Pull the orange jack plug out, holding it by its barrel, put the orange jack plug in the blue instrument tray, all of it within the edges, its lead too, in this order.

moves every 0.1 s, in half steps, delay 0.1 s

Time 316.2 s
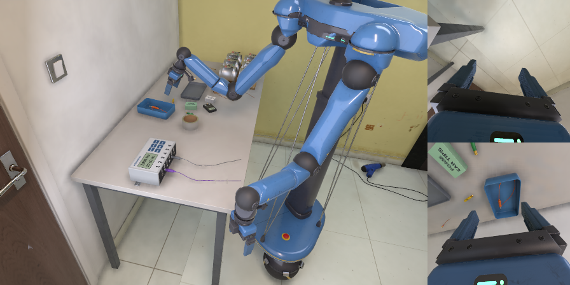C537 R445677607466593512466500406094e531664585 L531719398500600500543500410094e593667449

hold
R502500499
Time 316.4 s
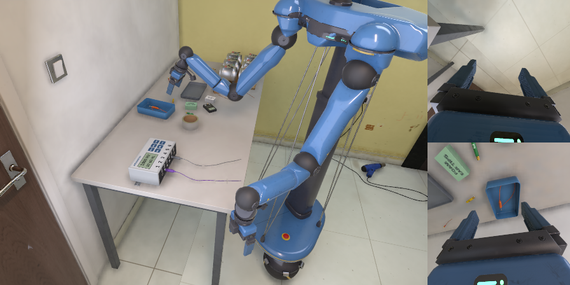C537 R447676606466593512466500406094e532664585 L531719398500600500543500410094e593667449

hold
hold
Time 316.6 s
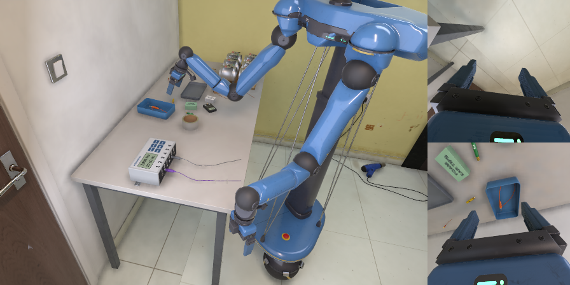C537 R447676606466593512466500406094e532665585 L531719398500600500543500410094e593667449

hold
hold
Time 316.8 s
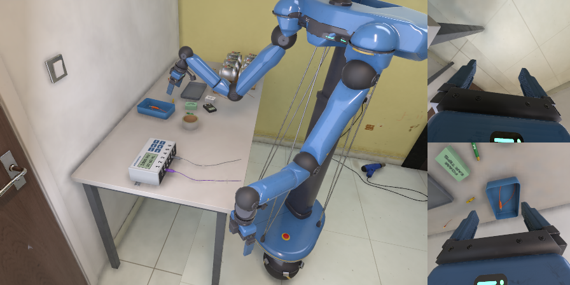C537 R447676606467593512466500406094e532664585 L531719398500600500543500410094e593667449

hold
hold
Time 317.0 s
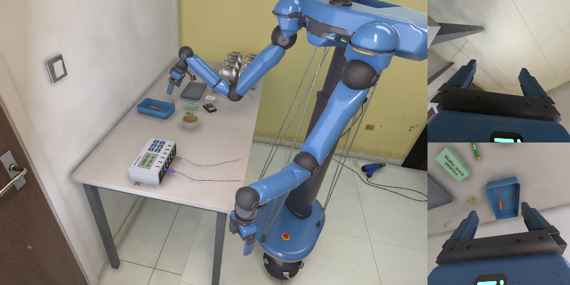C537 R447676606467593512466500406094e532664585 L531719398500600500543500410094e593667449

hold
hold
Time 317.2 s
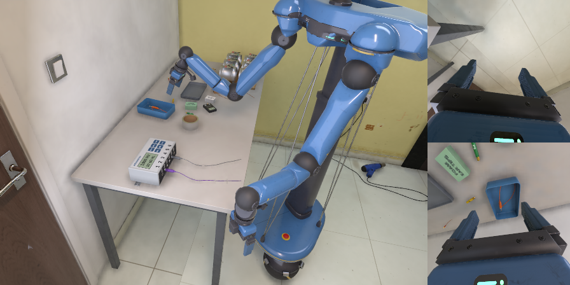C537 R447676606467593512466500406094e532664585 L531719398500600500543500410094e593667449

done
